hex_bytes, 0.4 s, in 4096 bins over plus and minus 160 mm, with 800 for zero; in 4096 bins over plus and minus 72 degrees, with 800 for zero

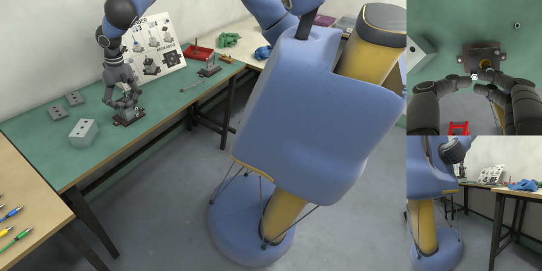R -290 531 716, -1 100 0, 71 1 71, 5, tips 0 -16 159, 15 14 161, -15 9 160. Base. Camera 1420, 3 69 72, 100 -4 0

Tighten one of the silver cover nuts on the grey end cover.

8017F17FF8017FA8A9FFF8008997B380078C7CA8007AA7CC800800800
